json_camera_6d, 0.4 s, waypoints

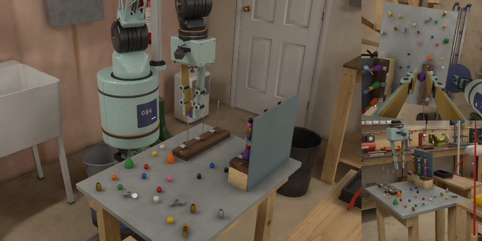R 38 -36 1213, 0 91 41, -73 -28 62, 29. Camera 682, 1 -90 -43
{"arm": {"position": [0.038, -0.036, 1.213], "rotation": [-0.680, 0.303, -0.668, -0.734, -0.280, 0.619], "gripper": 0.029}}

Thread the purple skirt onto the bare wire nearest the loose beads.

{"arm": {"position": [0.021, -0.049, 1.247], "rotation": [-0.686, 0.307, -0.660, -0.728, -0.299, 0.617], "gripper": 0.024}}
